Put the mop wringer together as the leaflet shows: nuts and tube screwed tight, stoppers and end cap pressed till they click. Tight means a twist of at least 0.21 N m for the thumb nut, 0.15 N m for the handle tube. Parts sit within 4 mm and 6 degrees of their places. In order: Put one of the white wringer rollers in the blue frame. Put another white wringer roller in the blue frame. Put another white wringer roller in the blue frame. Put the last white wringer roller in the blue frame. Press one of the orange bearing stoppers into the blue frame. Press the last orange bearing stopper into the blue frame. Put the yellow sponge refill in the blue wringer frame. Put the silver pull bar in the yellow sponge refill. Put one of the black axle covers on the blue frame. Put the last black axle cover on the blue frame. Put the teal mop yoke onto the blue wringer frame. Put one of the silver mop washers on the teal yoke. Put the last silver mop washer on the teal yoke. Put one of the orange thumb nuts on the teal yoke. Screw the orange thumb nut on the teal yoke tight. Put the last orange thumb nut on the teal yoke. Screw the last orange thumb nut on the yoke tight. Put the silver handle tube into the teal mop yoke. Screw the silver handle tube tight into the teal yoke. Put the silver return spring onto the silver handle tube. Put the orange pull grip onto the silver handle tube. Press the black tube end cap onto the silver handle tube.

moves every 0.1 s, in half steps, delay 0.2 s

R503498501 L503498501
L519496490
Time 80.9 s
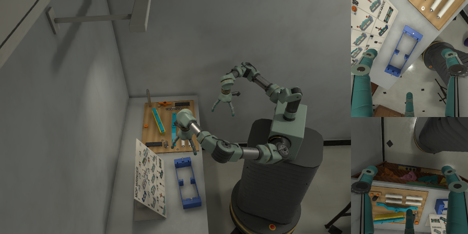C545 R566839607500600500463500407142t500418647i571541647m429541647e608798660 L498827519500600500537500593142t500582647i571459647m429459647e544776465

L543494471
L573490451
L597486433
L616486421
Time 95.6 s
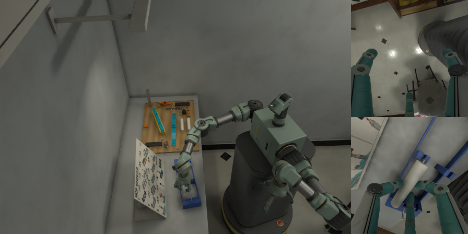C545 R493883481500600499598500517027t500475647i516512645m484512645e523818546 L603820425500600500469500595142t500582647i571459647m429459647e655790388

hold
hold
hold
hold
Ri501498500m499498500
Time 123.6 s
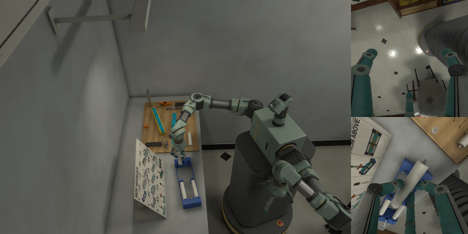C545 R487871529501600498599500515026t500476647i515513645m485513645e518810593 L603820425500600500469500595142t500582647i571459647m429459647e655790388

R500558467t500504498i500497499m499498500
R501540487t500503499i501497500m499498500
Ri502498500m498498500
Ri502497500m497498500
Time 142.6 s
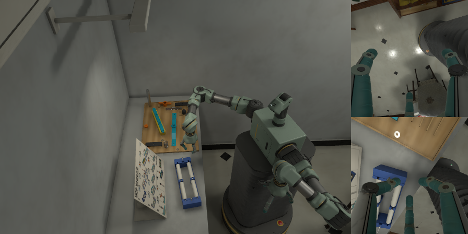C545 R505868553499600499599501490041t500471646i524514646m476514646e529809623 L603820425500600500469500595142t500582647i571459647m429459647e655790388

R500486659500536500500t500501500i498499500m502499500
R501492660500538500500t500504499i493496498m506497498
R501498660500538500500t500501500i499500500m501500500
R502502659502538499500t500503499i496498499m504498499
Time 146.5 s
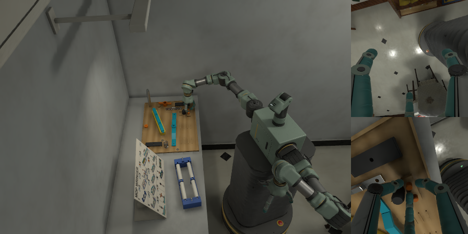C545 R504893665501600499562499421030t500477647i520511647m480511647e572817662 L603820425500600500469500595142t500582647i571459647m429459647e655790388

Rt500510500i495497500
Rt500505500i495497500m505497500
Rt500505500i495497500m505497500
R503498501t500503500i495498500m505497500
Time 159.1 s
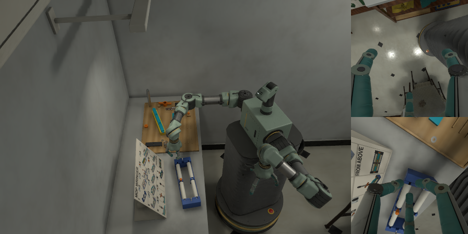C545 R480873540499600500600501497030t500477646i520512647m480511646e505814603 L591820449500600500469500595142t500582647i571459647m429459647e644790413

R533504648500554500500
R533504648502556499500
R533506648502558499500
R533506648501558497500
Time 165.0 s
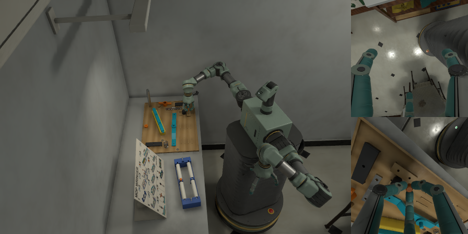C545 R504882656500600500513500401011t500486645i512506645m488507644e566814689 L591820450500600500469500595142t500582647i571459647m429459647e643790413

hold
hold
R497496466500494500500
R491496429500488500500
R484494388500482500500
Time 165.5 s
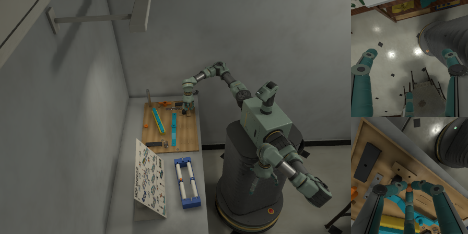C545 R504881654500600500514500401011t500486645i512506645m488507645e565814689 L591820450500600500469500595142t500582647i571459647m429459647e643790413

R481494366500478500500
R478492351500474500500i494497497m507494496e395524443
R482492346500472500500e388520428
R484490345500470500500
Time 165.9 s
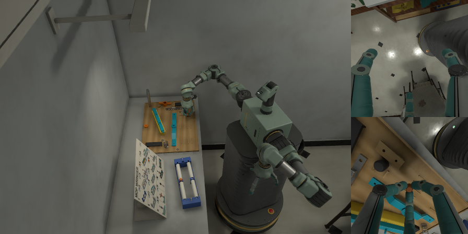C545 R501880637500600500524500403011t500486645i512506645m488507645e556817685 L591820449500600500469500595142t500582647i571459647m429459647e643790413

R491492345500468500500
R498492345500466500500
R504492344498464501500
R510492345498464501500
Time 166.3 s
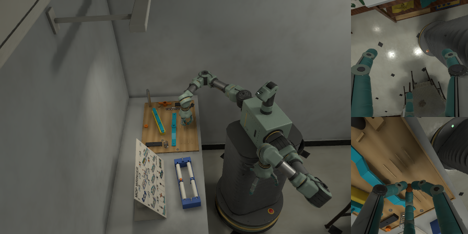C545 R498879607500600501543500410011t500486645i512506645m488506645e533821668 L591820449500600500469500595142t500582647i571459647m429459647e643790413

R518492346498464501500t499507497i495497498m507493496
R523492346500464500500
R525492346500464500500
R525492346500464500500
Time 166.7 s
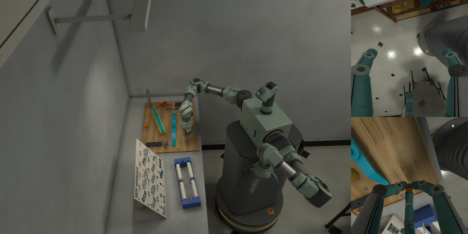C545 R500878581500600500561500421011t500486645i512506645m488506645e518823648 L591820449500600500469500595142t500582647i571459647m429459647e643790413

R524492348498464501500
R521492347497464499500
R519494348497466499500t499507496i496497498m508494495
R515494349500468500500
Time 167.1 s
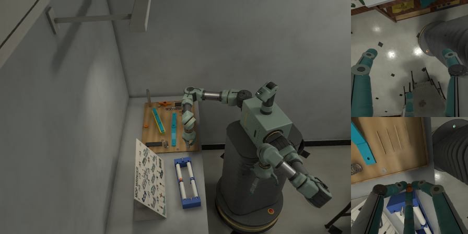C545 R503878558500600501575501434011t500486645i512506645m488506645e510823630 L591820449500600500469500595142t500582647i571459647m429459647e643790413

R511492346500470500500
R506492347498472501500
R506494350498474501500t499508496i494496497m509493494
R505498362498478501500t499510495i493495496m511492493
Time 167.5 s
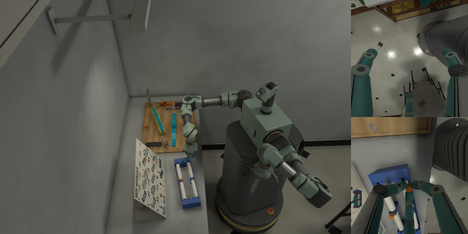C545 R505877531501600501586500449011t500486645i512506645m488506645e505822604 L591820449500600500469500595142t500582647i571459647m429459647e644790413

R503500378498482501500t499511494i491494494m512491492
R504510404498488501500t499511494
R503518428t499511494i491494495
R502516460t499511494
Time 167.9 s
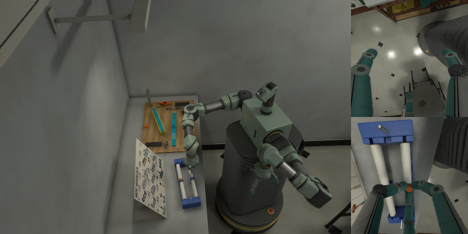C545 R505877506500600501592500461010t500487645i512506645m488506644e509820576 L591820449500600500469500595142t500582647i571459647m429459647e643790413

Rt499507497i497497499m508494496
R501500497t499507497
Rt499507496m508494495
Rt499507496
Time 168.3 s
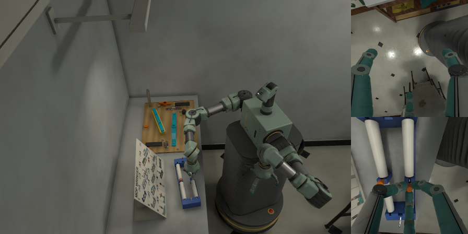C545 R505880500500600501592500462011t500486645i512506645m488506645e511821571 L591820449500600500469500595142t500582647i571459647m429459647e643790413

hold
hold
hold
R502496506
hold
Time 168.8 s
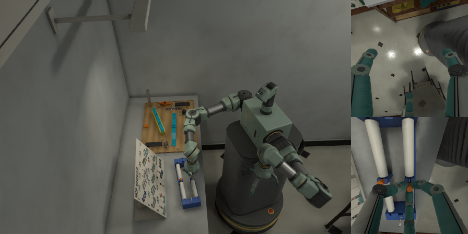C545 R505880500500600500592500462011t500486645i513506646m489506644e511821571 L591820449500600500469500595142t500582647i571459647m429459647e643790413

hold
hold
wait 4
R502498503506500501500
R502498503511500502500
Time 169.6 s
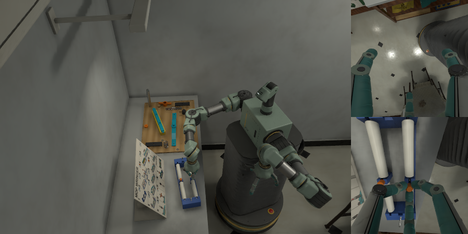C545 R505879501500600500592500462011t500486645i513506646m489506644e511821571 L591820449500600500469500595142t500582647i571459647m429459647e643790413

R503502501
R503506501
R502510503503500501500t499507497i495498498m507493495
R501512504
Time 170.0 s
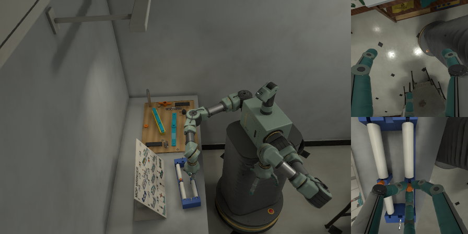C545 R506880501499600505592503462011t500486645i513506646m489506644e512819569 L591820449500600500469500595142t500582647i571459647m429459647e643790413

R501512504
R502510503
hold
R501502502
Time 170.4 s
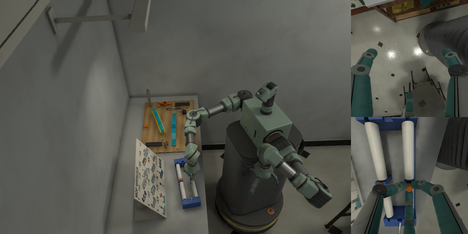C545 R505882501499600506592503462011t500486645i512506646m488506644e512821568 L591820449500600500469500595142t500582647i571459647m429459647e643790413

Rt499507496
Rt499507496
Rt499507497
Rt499507497i496497498
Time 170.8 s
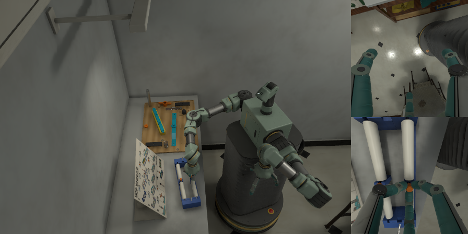C545 R506883501499600506592503462011t500486645i512506646m488506644e512821568 L591820449500600500469500595142t500582647i571459647m429459647e643790413

R501502502
R502508503t499508496i494496497m509492495
R502514503t499510495i492495496m510491493
R499518503t499511494i491495494m511490492
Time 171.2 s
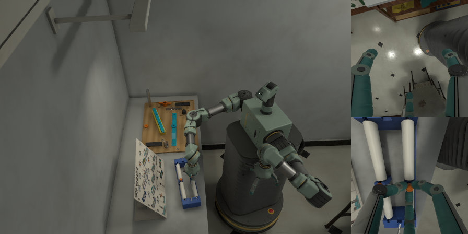C545 R506883501499600506592503462011t500486645i512506646m488506644e512822568 L591820449500600500469500595142t500582647i571459647m429459647e643790413

R501512502t499507496i496498498m507493495
R502508503t499507496m508492495
R502504503t499509496i494496498m509491494
R501498504t499510495i492496497m511491493
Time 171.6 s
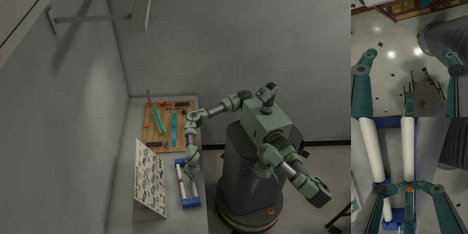C545 R506885501499600506592503462011t500486645i512505645m488506644e512823568 L592820449500600500469500595142t500582647i571459647m429459647e643790413

R501494504t499511495i491496496m512490492
R501490504t499511495
R501488504t499510495
Rt499510494i492495496
Rt499510494
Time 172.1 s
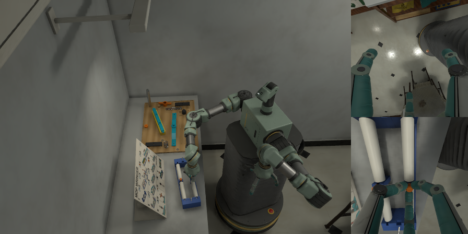C545 R505885501499600506592503462010t500487645i512506645m488506644e512822568 L591820449500600500469500595142t500582647i571459647m429459647e643790413

Rt499511494
Rt499511494i492496496
Rt499511494
Rt499508496i494497497m509493494
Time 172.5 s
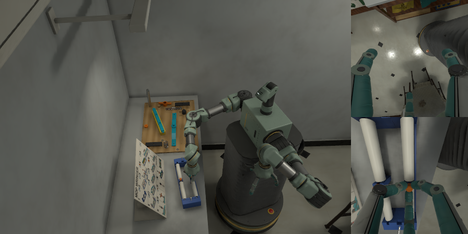C545 R505884501499600506592503462011t500486645i512505645m488505644e512822568 L591820449500600500469500595142t500582647i571459647m429459647e643790413

R503496501t500503499i498499499m503497498
Rt500499500i501500500m499500500
R501494502t500498500i502501500m498501500
R501488502t500497500i502502500m497502500
R502478503t500496500i503502499m496502500
R500468507m497502500
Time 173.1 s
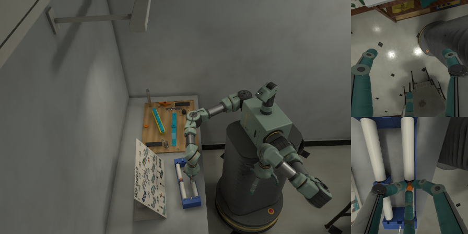C545 R506884501499600506592503462015t500484645i515507646m487506644e512822568 L591820449500600500469500595142t500582647i571459647m429459647e643790413

R492454524501504502500t500497500i503502500m498502501
R480444549501508504500t500497500i503502501m498502501
R466440583502514506500t500497501i502503502m497503502
R456444608503516508500t500497501i502502501
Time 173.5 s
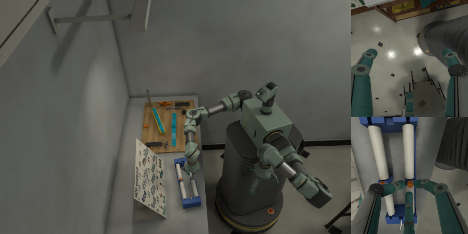C545 R504877504498600506592504460024t500480645i518509645m483509645e511817571 L591820449500600500469500595142t500582647i571459647m429459647e643790413

R449450625503520508500i501502501m498502501
R444456633504522509500t500498500i502501500m498502500
R443462634504524509500m498501500
R442464637506524508500t500498500i502501500m498501500e493476608
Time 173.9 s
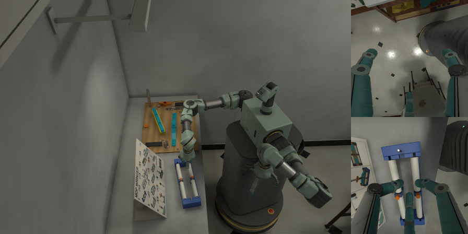C545 R496869523494600508587509451030t500477646i520511647m480511646e506810589 L591820449500600500469500595142t500582647i571459647m429459647e643790413

R442468637507524510500e499478606
R440472638507526510500t500498500i502501500m498501500e504482603
R440476638508526512500i501501500
R441482640509528511500t500498500i502501500m498501500
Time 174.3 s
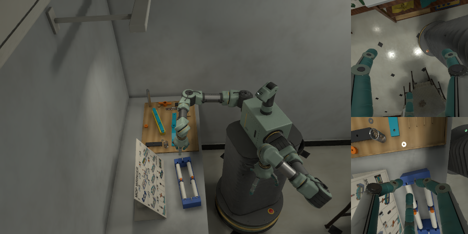C545 R487864543490599512579515441034t500475646i522512647m479512646e505807604 L591820449500600500469500595142t500582647i571459647m429459647e644790413

R441486640509528511500i501501500
R441490640509528511500t500498500i501501500
R440496638509528511500i501501500m499501500
R440498638509528511500
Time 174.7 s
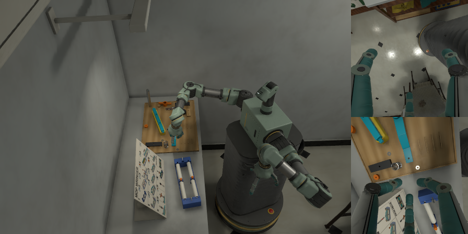C545 R476861567486597518567522430038t500473646i523513647m477513647e508804621 L591820449500600500469500595142t500582647i571459647m429459647e644790413

R440504638511528509500
R440506641510528508500
R440512638510526508500
R440516638510526508500
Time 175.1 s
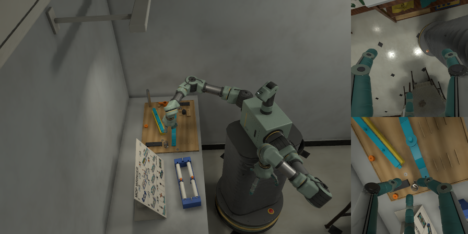C545 R465862593485595527552531420040t500472646i524514647m476514647e512803636 L591820449500600500469500595142t500582647i571459647m429459647e644790413

R442522637510524508500
R442526637510522508500
R442528637509520506500
R443530631509518506500
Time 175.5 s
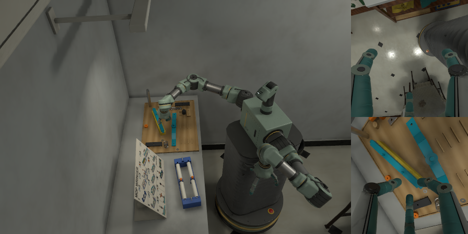C545 R454865617486593534538537415040t500472646i524514647m476514647e515806644 L591820449500600500469500595142t500582647i571459647m429459647e644790413

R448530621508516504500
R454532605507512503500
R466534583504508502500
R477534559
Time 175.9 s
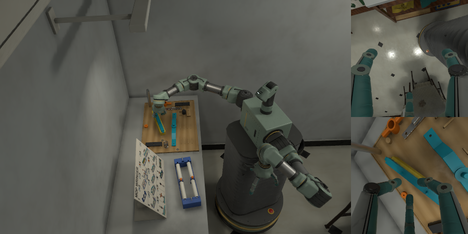C545 R445871638488591539529541414040t500472646i524514647m476514647e516810645 L591820449500600500469500595142t500582647i571459647m429459647e644790413

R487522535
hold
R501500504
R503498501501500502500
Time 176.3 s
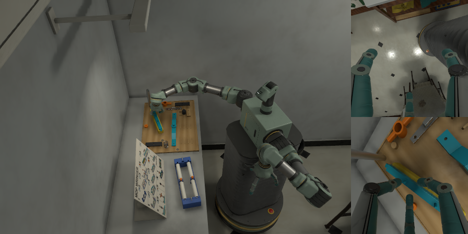C545 R441876646488591540527542413040t500472646i524514647m476514647e515813645 L591820449500600500469500595142t500582647i571459647m429459647e644790413

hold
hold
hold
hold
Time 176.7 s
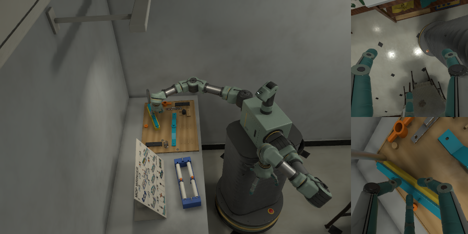C545 R441876646487591541527542414040t500472646i524514647m476514647e515814645 L591820449500600500469500595142t500582647i571459647m429459647e644790413

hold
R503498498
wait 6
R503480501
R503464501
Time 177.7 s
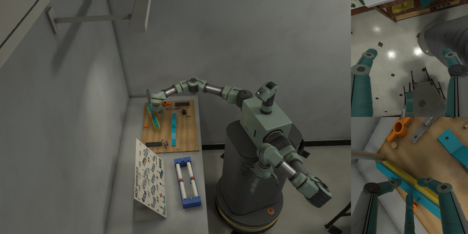C545 R442876645487591541527542414040t500472646i524514647m476514647e515814645 L591820449500600500469500595142t500582647i571459647m429459647e644790413

R503454501
R503456501
R503470501
hold
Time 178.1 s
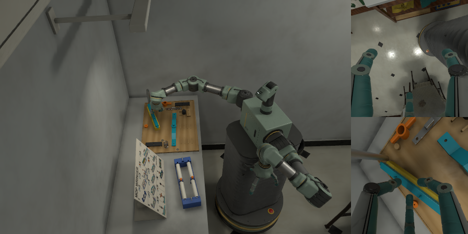C545 R442871645487591541527542414040t500472646i524514647m476514647e516811645 L591820449500600500469500595142t500582647i571459647m429459647e644790413

hold
hold
B501499500
B507494499
B517485497
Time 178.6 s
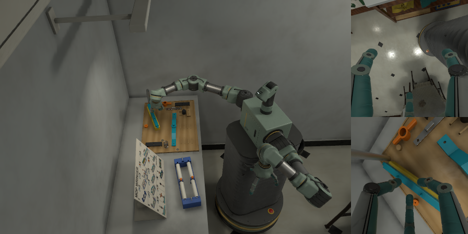C545 R442868645487591541527542414040t500472646i524514647m476514647e516810645 L591820449500600500469500595142t500582647i571459647m429459647e644790413

B523479495
R490510507 B521481496
B512490498
hold
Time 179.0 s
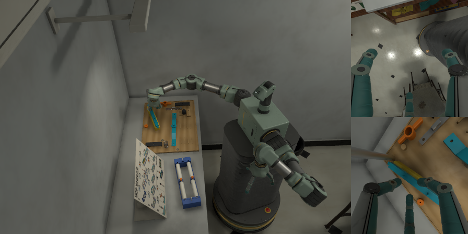C545 R436867649487590541526543414040t500472646i524514647m476514647e509810648 L584820452500600501469499595142t500582647i571459647m429459647e635790416

hold
hold
hold
hold
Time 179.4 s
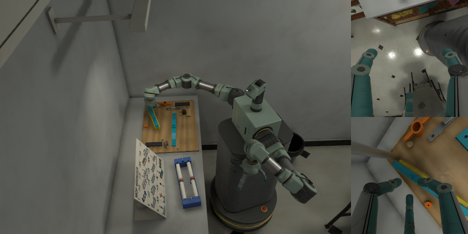C545 R433867652487590541526543413040t500472646i524514647m476514647e506809652 L580820454500600500470500595142t500582647i571459647m429459647e632791417

hold
hold
hold
hold
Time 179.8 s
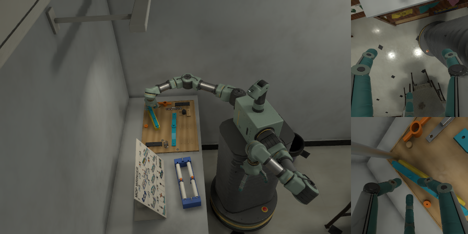C545 R431869652488591541526542413040t500472646i524514647m476514647e506810651 L578820455501600500470500595142t500582647i571459647m429459647e631790417

hold
hold
hold
R502516511500498500500
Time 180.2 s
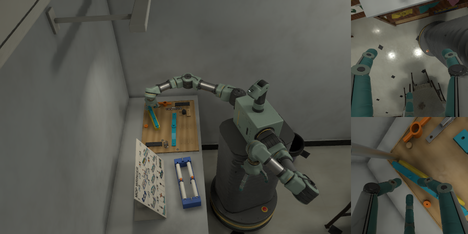C545 R432868652488591541526543413040t500472646i524514647m476514647e506809651 L579820454500600500470500595142t500582647i571459647m429459647e631790417

R504530521500496500500
R504540528500496500500
R503538527500496500500
R502526518
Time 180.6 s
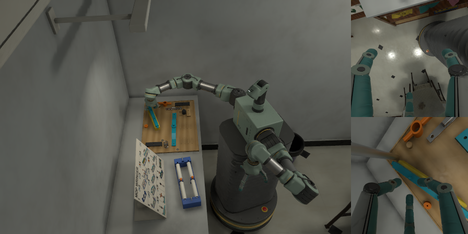C545 R432871653488591541527543414040t500472646i524514647m476514647e506811652 L579820454500600500470500595142t500582647i571459647m429459647e631790417

hold
hold
R503498501
hold
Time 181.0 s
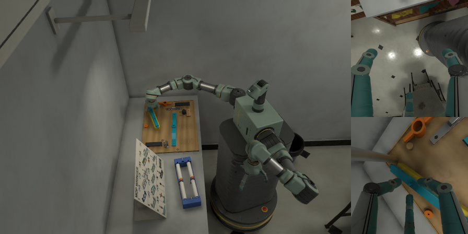C545 R432876657487591540529542414040t500472646i524514647m476514647e507814653 L579820455500600500470500595142t500582647i571459647m429459647e631790417

hold
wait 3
R496520505
R492542506498498501500
R490554507
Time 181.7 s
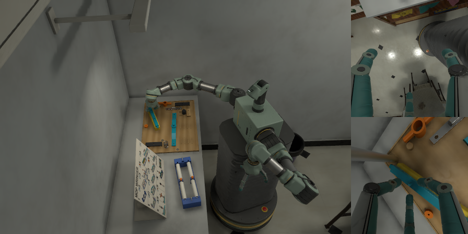C545 R432876657487591540529542414040t500472646i524514647m476514647e507814653 L579820454500600500470500595142t500582647i571459647m429459647e631790417

R493550504t500503500i496498500m503498500
R498532504t500509500m504497500
Rt500504500i496497500m504497500
Rt500504500i496499500m504499500
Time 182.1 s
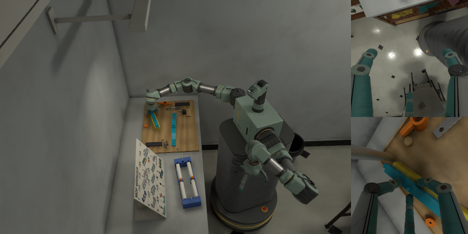C545 R430885658487591540529542414036t500474646i523512646m477512646e506819651 L579820454500600500470500595142t500582647i571459647m429459647e631790417

Rt500504500i496499500m504499500
Rt500507498i492497497m507497497
Rt500514494i484492492m515492492
R504502502t500519490i477488486m522488486
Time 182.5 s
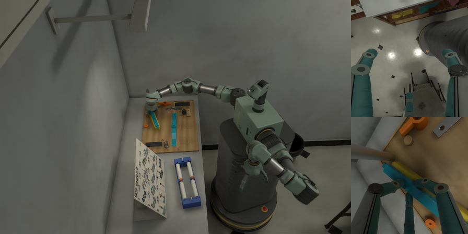C545 R430885658486590540529543414027t500478647i519510646m482510646e506820651 L579820454500600500470500595142t500582647i571459647m429459647e631790417

R503496501
R503486501t500515493m520489488
R503474501
R503460501t500510496
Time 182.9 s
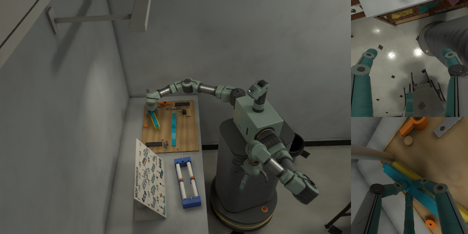C545 R430885658486590540529543414019t500486642i518509645m483508645e506819651 L579820454500600500470500595142t500582647i571459647m429459647e631790417

R504450502
R506446501
R507446496
R518456469t500510495m521491487
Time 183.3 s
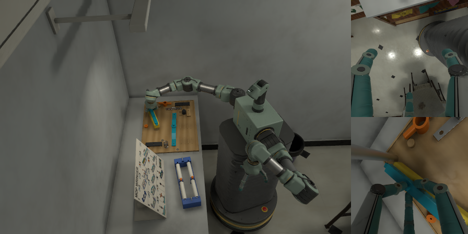C545 R430879658486591540529542414019t500486643i518509645m483508645e506817652 L579820455500600500470500595142t500582647i571459647m429459647e631790417

R531464439
R546470407
R554468385
R555466370
